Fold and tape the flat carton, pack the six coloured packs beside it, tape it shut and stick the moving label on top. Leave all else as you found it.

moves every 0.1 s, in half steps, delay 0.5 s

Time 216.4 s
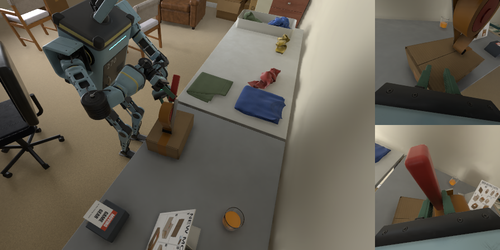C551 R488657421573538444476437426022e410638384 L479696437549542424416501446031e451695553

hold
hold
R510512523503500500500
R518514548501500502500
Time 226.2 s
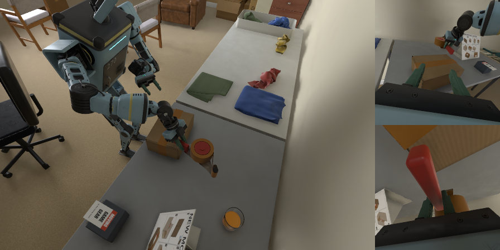C551 R502691370541587471557500582022e404625380 L458677450561521424422500437060e434706556

B505490512
B508486518
B511481523
B513477528
B515473533
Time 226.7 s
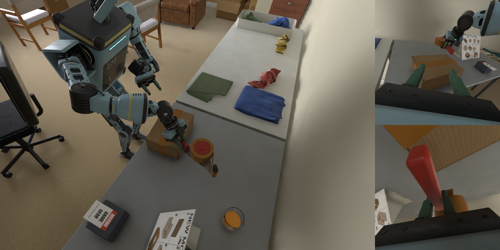C551 R502691370541587471557500582022e404625380 L458676450562521424422500437060e434706556

B517470537
B518468540
B519466543
B521465545
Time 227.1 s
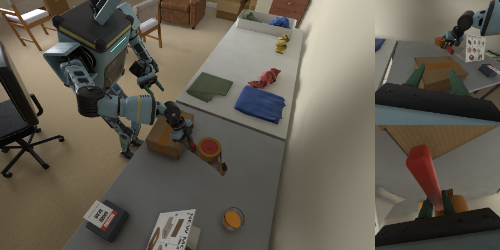C551 R512691371542587474552500586022e412625376 L463677448566521428426500433060e433706553

B521464545
B521464545
B521465544
B520466543
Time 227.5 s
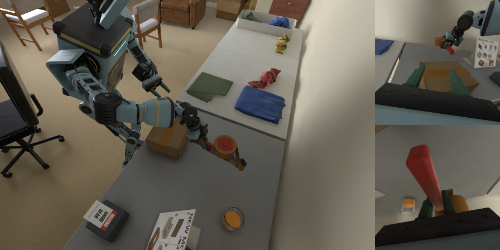C551 R531691374545587479542500591022e430625367 L474677445574521436434500425060e432706546

B518468540
B517471537
B515474533
B513477529
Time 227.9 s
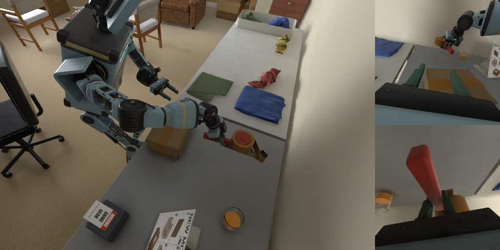C551 R553691380547587486529500596022e454625360 L487677443582521447445500416060e431706537

B510481524
B508485518
B505490512
B503495506
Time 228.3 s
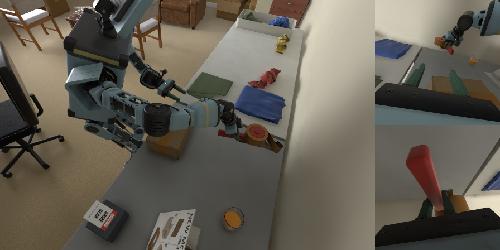C551 R572691388549587491517500599022e477625356 L498677442588521457456500410060e432706529

hold
hold
R498496501502500496500
hold
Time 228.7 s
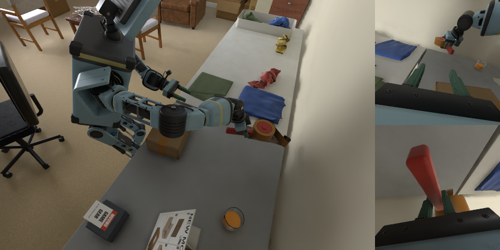C551 R582692393549587494511500599022e490625355 L505677442590521463462500408060e433706524

R502498499
hold
hold
hold
